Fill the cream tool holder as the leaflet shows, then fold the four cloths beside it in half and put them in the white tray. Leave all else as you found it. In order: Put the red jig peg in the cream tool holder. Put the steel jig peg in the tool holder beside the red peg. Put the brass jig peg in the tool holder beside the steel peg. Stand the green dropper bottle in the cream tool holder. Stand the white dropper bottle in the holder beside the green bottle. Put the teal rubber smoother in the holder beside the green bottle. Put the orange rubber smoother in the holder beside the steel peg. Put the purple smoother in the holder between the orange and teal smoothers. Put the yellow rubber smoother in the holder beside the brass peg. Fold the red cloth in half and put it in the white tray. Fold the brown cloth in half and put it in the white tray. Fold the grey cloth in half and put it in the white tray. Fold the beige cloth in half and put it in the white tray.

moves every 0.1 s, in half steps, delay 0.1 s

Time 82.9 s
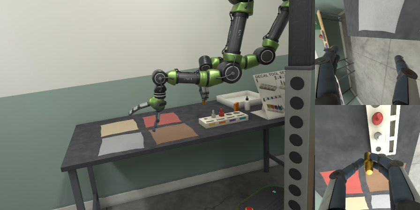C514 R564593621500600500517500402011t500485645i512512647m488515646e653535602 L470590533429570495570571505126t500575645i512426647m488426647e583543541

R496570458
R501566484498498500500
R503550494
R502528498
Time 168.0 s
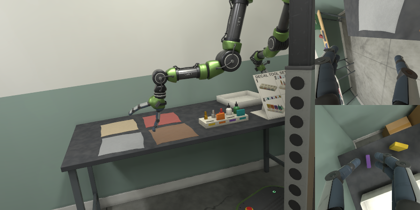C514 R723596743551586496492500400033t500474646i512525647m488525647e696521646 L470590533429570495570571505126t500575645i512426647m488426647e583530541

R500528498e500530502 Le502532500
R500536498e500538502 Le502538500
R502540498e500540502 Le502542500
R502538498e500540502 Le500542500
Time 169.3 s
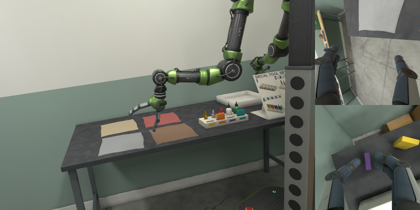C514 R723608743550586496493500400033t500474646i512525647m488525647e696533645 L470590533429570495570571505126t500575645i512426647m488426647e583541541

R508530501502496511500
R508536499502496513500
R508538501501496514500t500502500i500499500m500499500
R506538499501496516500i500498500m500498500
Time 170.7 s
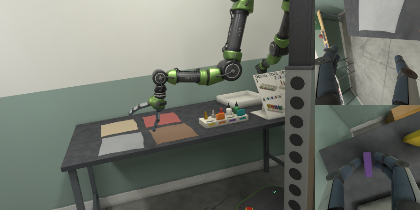C514 R724620744536593498496500400029t500476646i512522647m488522647e700531649 L470590533429570495570571505126t500575645i512426647m488426647e583541541

Rt500506500i500495500m500494500
Rt500506500i500495500m500494500
Rt500506500i500495500m500494500
Rt500506500i500495500m500494500
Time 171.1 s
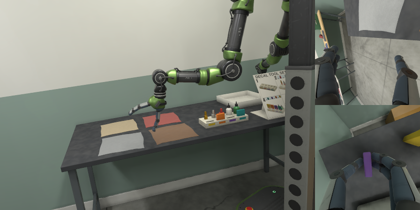C514 R724620744536593498496500400014t500484646i512516647m488516647e700531649 L470590533429570495570571505126t500575645i512426647m488426647e583541541

Rt500502499i500499499m500498499
Rt500508496i500495497m500494497
R502500498t500514493i500490496m500490495
Rt500517492i500487495m500487495
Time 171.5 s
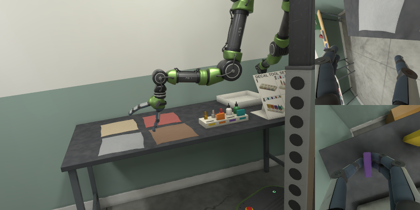C514 R724620744536593498496500400011t500486646i512515646m488514647e700531649 L470590533429570495570571505126t500575645i512426647m488426647e583541541

Rt500515493m500487495
hold
hold
R498478498500502498500
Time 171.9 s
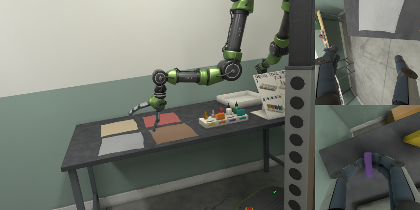C514 R724621744536593498496500400010t500487645i512515646m488514647e700530649 L470590533429570495570571505126t500575645i512426647m488426647e583541541

R496456497499506494500
R488430498500510490500
R478416498500514488500
R456408496500520490500
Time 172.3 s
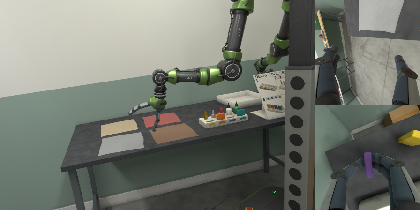C514 R723613744540592497492500400010t500487645i512515646m488514647e699532647 L470590533429570495570571505126t500575645i512426647m488426647e583541541

R438408495499526494500
R422412494498530498500
R416418491498530500500
R409430485498526500500
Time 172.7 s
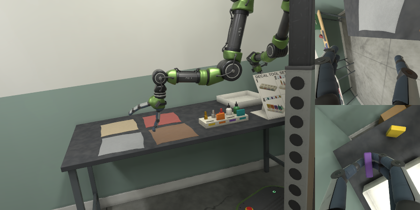C514 R712597743542590491477500403010t500488645i512515646m488514647e694532646 L470590533429570495570571505126t500575645i512426647m488426647e583541541

R403442474500520500500
R399460463500514502500
R397472452
R396482448500504502500
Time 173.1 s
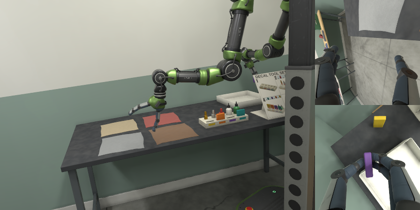C514 R695588738540590486466500406010t500488645i512515646m488514647e688532646 L470590533429570495570571505126t500575645i512426647m488426647e583541541

R396484446500502502500
R396486446501502504500
R396488446
R396488448501502504500
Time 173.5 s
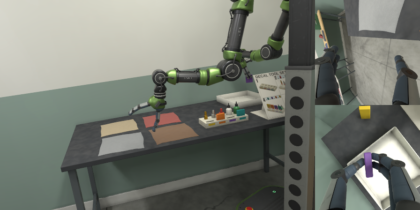C514 R677585729539591486465500406010t500488645i512515646m488514647e682533641 L470590533429570495570571505126t500575645i512426647m488426647e583541541

R396486448
R396486446499504504500
R396486446
R396486446
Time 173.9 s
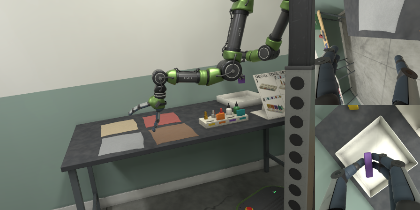C514 R658583720537592486464500407010t500488645i512515646m488514647e677534638 L470590533429570495570571505126t500575645i512426647m488426647e583541541

R398486448502502502500
R398486446501502504500
R398488444
R404488435499500504500
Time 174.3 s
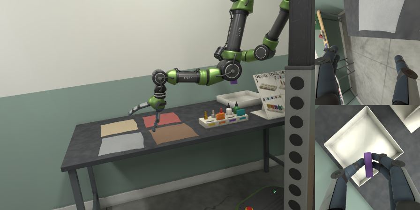C514 R640581711536592486463501407009t500488645i512515646m488514647e670532636 L470590533429570495570571505126t500575645i512426647m488426647e583541541

R414492425500496502500t500513494i500487495m500486494
R432498408500490502500
R446502396500484502500
R457504390500480502500
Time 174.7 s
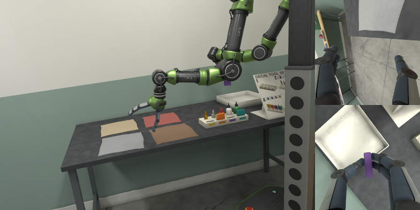C514 R625580697535593488466500406009t500487645i512514646m488514646e664532632 L470590533429570495570571505126t500575645i512426647m488426647e583541541

R464504388500480502500
R464506388500480502500
R464506388500480502500
R464506388498478502500
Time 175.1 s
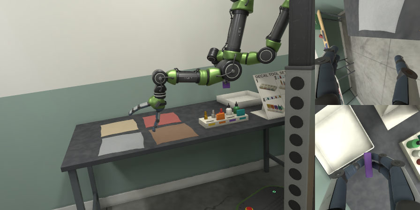C514 R617581678536593493478501402009t500487645i512514646m488514646e667536621 L470590533429570495570571505126t500575645i512426647m488426647e583541541

R464506388498478500500
R464506386498480500500
R464506386500480502500
R464504388500480502500
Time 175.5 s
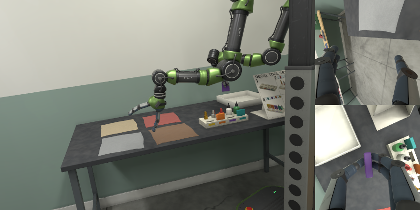C514 R610582658537593497491500400009t500487645i512514646m488514646e669538613 L470590533429570495570571505126t500575645i512426647m488426647e583541541

R464506388500480502500
R464506388498480502500
R464506386498480502500
R470510387498480502500
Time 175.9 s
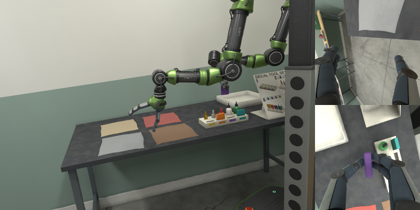C514 R604584639536593502503500400009t500487645i512514646m488514646e670539607 L470590533429570495570571505126t500575645i512426647m488426647e583541541

R476514386500480500500
R491524386500482500500
R503534387500484500500
R511552398498486502500
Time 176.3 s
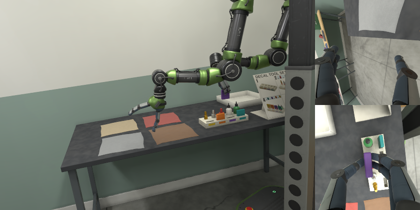C514 R600587619535593506515501401009t500487645i512514646m488514646e669539602 L470590533429570495570571505126t500575645i512426647m488426647e583541541

R512566413498488502500
R511578443
R507582471
R504572491
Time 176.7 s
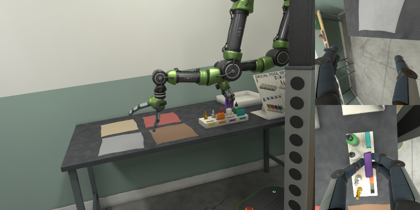C514 R601599605535593508522501402009t500487645i512514646m488514646e671539598 L470590533429570495570571505126t500575645i512426647m488426647e583541541

R502554498
R502530500
hold
R502502498
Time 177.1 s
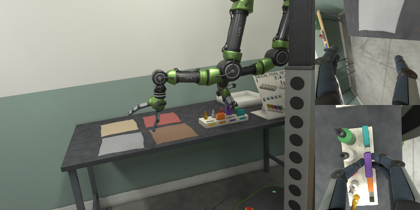C514 R601608605535593508522500402009t500487645i512514646m488514646e670539597 L470590533429570495570571505126t500575645i512426647m488426647e583541541

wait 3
R502498500
R504498501
Rt500513495
R504498501
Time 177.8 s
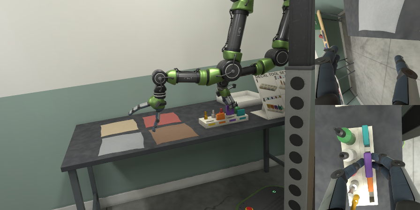C514 R601608605534594508521500402009t500487645i512514646m488514646e670539597 L470590533429570495570571505126t500575645i512426647m488426647e583541541

hold
hold
R502500500
R502504500
R502506500
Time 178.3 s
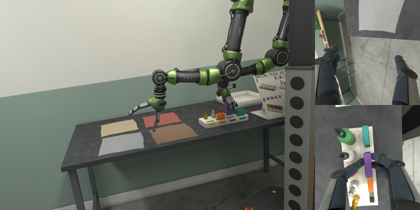C514 R601608605534594508521500402010t500487645i512514646m488514646e670539597 L470590533429570495570571505126t500575645i512426647m488426647e583541541

R504508501498498498500
R504510499
R504512499
R502512498498500500500
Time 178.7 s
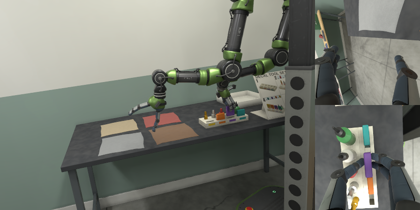C514 R602610605536593507522499403010t500487645i512514646m488514646e669539597 L470590533429570495570571505126t500575645i512426647m488426647e583541541

R502512500
R504512501
R504512501
R504510501500498500500
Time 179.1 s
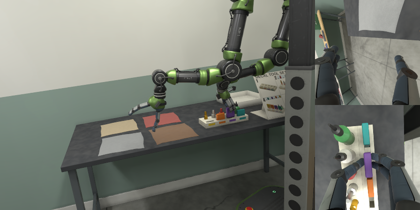C514 R602612605536593506522498402010t500487645i512514646m488514646e669539597 L470590533429570495570571505126t500575645i512426647m488426647e583541541

R502510500
hold
R502510500
R504510501
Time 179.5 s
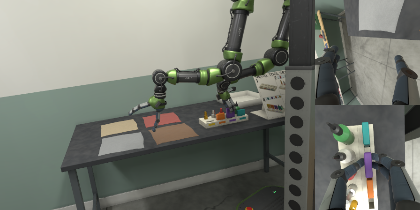C514 R602613605536593507523498403009t500487645i512514646m488513646e668538597 L470590532429570495570571505126t500575645i512426647m488426647e583541541

hold
R504510501
hold
hold
R504502501
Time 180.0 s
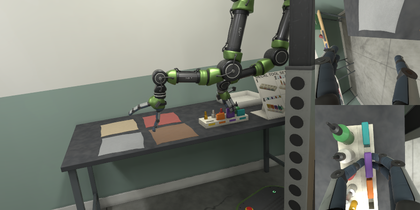C514 R602613605536593507523498403009t500487644i512515646m488514646e668538597 L470590533429570495570571505126t500575645i512426647m488426647e583541541

R504496503
R501494504
R501494504
R502496502
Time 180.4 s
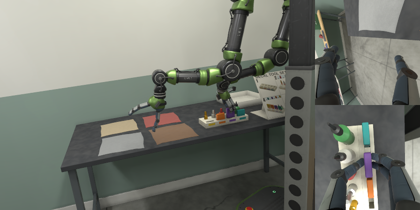C514 R602612605536593507523498403009t500487645i512514646m488513646e669539597 L470590533429570495570571505126t500575645i512426647m488426647e583541541

R504500501
R504504499
R502506498
R502506498
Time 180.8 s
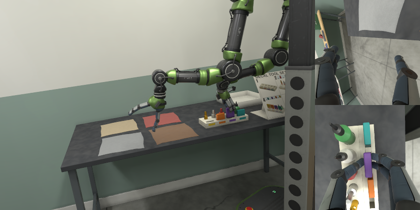C514 R602612606536593507523498403009t500487645i512514646m488513646e669539597 L470590533429570495570571505126t500575645i512426647m488426647e583541541

R502506500
hold
R502506500
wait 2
R504498501
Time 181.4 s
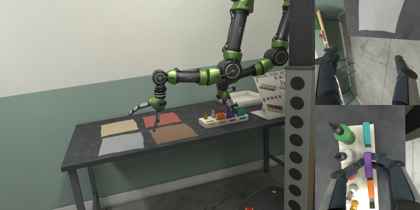C514 R601612606536593507523498403009t500487645i512514646m488513646e668538597 L470590533429570495570571505126t500575645i512426647m488426647e583541541

R504492501
R502490498498502498500
R503490496497502493500
hold
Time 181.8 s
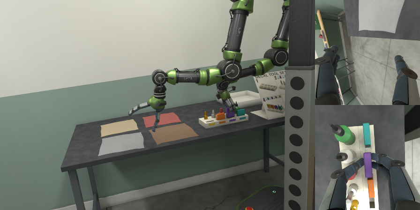C514 R601612606537593506522498403010t500487645i512514646m488513646e668539597 L469590533429570495570571505126t500575645i512426647m488426647e583541541

hold
hold
hold
R502502500
R502504500
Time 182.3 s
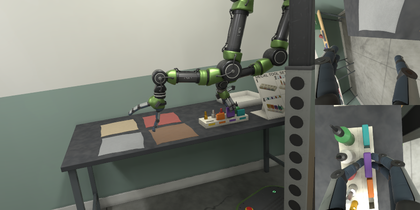C514 R602611605539592505522496403010t500487645i512514646m488513646e667538597 L470590533429570495570571505126t500575645i512426647m488426647e583541541

R502506500
R502506498
R502506498502500500500
R502506498
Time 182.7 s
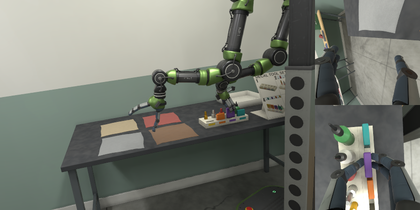C514 R602612605539592505522496403010t500487645i512514646m488513646e667538597 L470590533429570495570571505126t500575645i512426647m488426647e583541541

R502506500
R502508500
Rt500513495i500487494
hold
hold
